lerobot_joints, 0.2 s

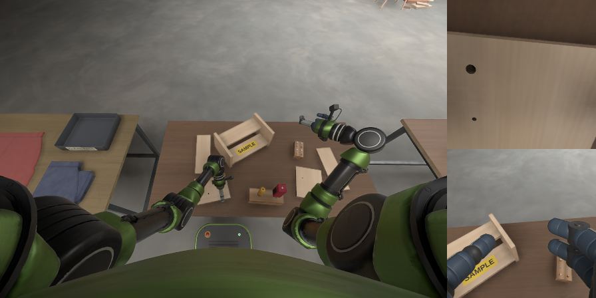R joints 38 6 126 68 -101 64, 553 -370 475, 85 0 -53, 0 -100 0, 52, tips 0 -35 145, 12 34 147, -12 34 147. L joints -26 13 53 23 -99 34, 394 22 9, 0 0 -100, -98 -21 0, 126, tips 0 89 137, 12 -89 137, -12 -89 137. Torso joints 816. Base. Head 0 60. Camera 100 -2 1005, 50 0 -87, 0 -100 0
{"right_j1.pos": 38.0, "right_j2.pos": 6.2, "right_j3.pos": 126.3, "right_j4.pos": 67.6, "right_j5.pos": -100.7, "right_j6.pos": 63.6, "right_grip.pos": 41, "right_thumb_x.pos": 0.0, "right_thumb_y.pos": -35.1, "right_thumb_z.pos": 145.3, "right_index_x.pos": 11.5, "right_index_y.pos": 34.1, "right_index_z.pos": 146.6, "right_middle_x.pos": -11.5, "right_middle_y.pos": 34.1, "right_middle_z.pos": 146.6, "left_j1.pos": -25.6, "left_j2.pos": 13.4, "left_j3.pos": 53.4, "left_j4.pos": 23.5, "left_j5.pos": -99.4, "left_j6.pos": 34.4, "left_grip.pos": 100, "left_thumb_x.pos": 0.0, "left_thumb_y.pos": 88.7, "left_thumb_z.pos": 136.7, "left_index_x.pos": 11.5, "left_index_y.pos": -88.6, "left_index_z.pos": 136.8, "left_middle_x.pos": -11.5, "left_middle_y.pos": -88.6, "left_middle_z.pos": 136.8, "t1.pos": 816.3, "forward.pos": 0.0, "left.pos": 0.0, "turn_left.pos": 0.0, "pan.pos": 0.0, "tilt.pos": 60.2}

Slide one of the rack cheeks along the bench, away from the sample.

{"right_j1.pos": 38.0, "right_j2.pos": 6.2, "right_j3.pos": 126.4, "right_j4.pos": 67.6, "right_j5.pos": -100.7, "right_j6.pos": 63.7, "right_grip.pos": 23, "right_thumb_x.pos": 0.0, "right_thumb_y.pos": -22.7, "right_thumb_z.pos": 145.3, "right_index_x.pos": 11.5, "right_index_y.pos": 21.7, "right_index_z.pos": 146.7, "right_middle_x.pos": -11.5, "right_middle_y.pos": 21.7, "right_middle_z.pos": 146.7, "left_j1.pos": -24.7, "left_j2.pos": 11.4, "left_j3.pos": 56.0, "left_j4.pos": 24.8, "left_j5.pos": -99.1, "left_j6.pos": 36.8, "left_grip.pos": 100, "left_thumb_x.pos": 0.0, "left_thumb_y.pos": 77.9, "left_thumb_z.pos": 142.1, "left_index_x.pos": 11.5, "left_index_y.pos": -81.1, "left_index_z.pos": 140.7, "left_middle_x.pos": -11.5, "left_middle_y.pos": -81.1, "left_middle_z.pos": 140.7, "t1.pos": 816.2, "forward.pos": 0.1, "left.pos": 0.0, "turn_left.pos": 0.0, "pan.pos": -0.1, "tilt.pos": 60.2}
